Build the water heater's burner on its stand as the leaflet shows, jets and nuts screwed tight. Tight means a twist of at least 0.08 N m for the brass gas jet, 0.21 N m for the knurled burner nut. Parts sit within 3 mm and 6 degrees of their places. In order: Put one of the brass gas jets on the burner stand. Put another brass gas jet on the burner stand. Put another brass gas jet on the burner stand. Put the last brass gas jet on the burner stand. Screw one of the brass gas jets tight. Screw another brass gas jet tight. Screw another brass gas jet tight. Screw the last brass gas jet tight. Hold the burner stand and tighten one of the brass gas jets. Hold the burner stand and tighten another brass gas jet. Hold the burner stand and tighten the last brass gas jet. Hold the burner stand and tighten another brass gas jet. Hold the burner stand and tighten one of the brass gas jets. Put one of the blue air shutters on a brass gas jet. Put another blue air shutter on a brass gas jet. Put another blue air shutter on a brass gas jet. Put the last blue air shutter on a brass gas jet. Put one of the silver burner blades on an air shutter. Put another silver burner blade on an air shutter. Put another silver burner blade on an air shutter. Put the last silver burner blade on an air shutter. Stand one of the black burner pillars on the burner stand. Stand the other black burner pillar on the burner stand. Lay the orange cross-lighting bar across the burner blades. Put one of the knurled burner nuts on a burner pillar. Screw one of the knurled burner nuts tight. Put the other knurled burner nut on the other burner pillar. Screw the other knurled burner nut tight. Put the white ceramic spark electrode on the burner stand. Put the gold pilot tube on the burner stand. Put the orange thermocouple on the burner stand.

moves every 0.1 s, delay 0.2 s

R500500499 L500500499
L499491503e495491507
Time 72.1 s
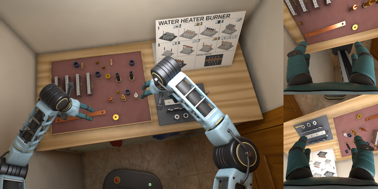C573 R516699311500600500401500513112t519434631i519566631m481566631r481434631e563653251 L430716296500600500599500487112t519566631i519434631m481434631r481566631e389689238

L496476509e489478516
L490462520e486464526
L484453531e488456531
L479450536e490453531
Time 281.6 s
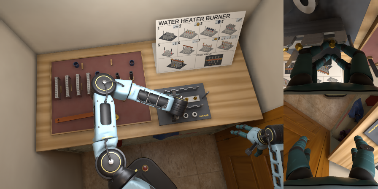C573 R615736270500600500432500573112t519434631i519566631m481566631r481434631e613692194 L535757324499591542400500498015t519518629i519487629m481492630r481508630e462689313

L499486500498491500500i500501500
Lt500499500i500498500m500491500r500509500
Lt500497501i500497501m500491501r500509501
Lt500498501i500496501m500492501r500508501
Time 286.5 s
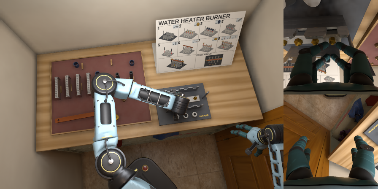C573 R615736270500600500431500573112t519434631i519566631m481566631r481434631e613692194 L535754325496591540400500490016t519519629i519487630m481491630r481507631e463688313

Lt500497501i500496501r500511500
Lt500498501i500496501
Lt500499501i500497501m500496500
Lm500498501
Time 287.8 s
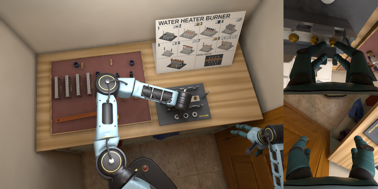C573 R615737270500600500432500573112t519434631i519566631m481566631r481434631e613692194 L534757325489594532405500469021t519519631i519482631m481483631r481517630e466689313

hold
Lt500501500m500504500r500496500
Li500506500m500506500r500495500
Lm500506500r500495500
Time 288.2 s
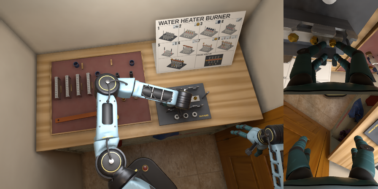C573 R615736270500600500432500573112t519434631i519566631m481566631r481434631e613692194 L534757325489594532405500468021t518520631i519482632m481486632r481514631e465689313

Li500506500m500506500r500495500
Li500506500m500506500r500495500
Li500506500m500505500r500495500
Li500507499r500496500
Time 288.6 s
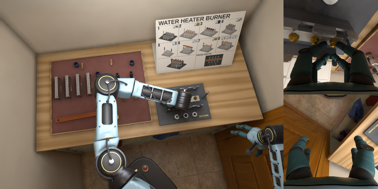C573 R615736270500600500431500573112t519434631i519566631m481566631r481434631e613692194 L534757325490594533405501468020t518521631i519484632m481492631r481509631e465689313

Li500507499
Li500507499
Li500506500
Li500505500
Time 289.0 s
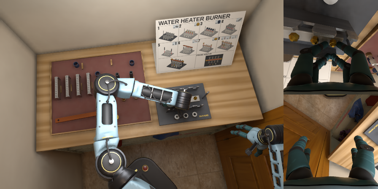C573 R615736270500600500431500573112t519434631i519566631m481566631r481434631e613692194 L534757325490594533405501467017t518521631i519487632m481493632r481507632e465690313

Lt500495498i500508496m500511494r500489495
Lt500483493i500524486m500528483r500473484
Lt500473486i500537472m500539468r500461469
L498504499501501501500t500472485i500539469m500542463r500459464
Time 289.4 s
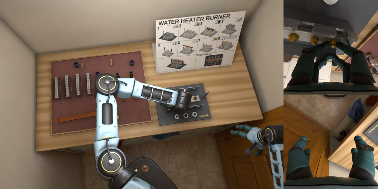C573 R615737270500600500431500573112t519434631i519566631m481566631r481434631e613692194 L534757325490594533405501467010t518518630i519492630m481495631r481505632e465690313

L499503499502505501500m500541464
L499503498503510501500i500538470
L500503498503513502500t501473486
L500503498504515502500
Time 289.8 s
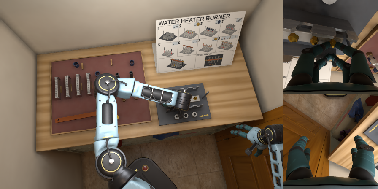C573 R615736270500600500431500573112t519434631i519566631m481566631r481434631e613692194 L534757325491593535404501471008t518517629i519493630m481496631r481505631e465690313

L500503498504516502500
L500503498504516501500
L500503497504516501500
L500503497503515501500t499480491i500531479m500533475r500467475
